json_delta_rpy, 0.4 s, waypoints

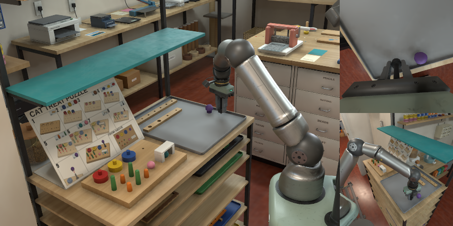R 359 -440 48, 1 -1 -100, 78 -63 1, 27. Base. Camera 192 1165 832, 22 -87 -44, -97 -22 -5

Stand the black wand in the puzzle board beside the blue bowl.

{"arm": {"position": {"x": 51.8, "y": 67.4, "z": 13.5}, "rotation": {"roll": 0.3, "pitch": 0.5, "yaw": 8.7}, "grip": 0.00}}
